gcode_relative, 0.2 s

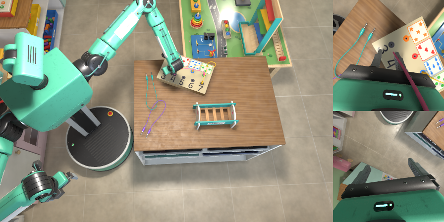R 458 -202 485, 0 0 -100, 0 100 0, 110. L 206 641 125, -42 9 -90, 21 98 -1, 36. Base. Camera 770 73 1491, -24 25 -94, 69 72 1

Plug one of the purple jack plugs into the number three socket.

T1 G91 G1 X0.2 Y0.4 Z0.0
T2 G91 G1 X-34.5 Y-34.1 Z-22.8 A2.1 B8.7 C-9.5 S35.8
